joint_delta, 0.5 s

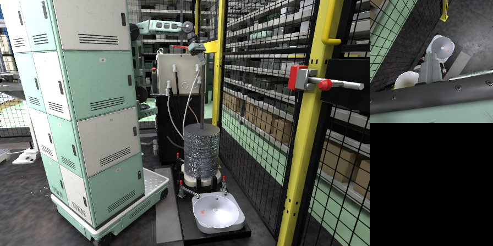R joints 41 -5 -19 101 -21 58 -142, 360 -534 1041, -2 -53 -85, -100 3 0, 0. Torso joints 411. Camera -717 -1179 1076, 77 56 -31, 59 -81 0

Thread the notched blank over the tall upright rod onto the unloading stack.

R499501500503499496502500 T551
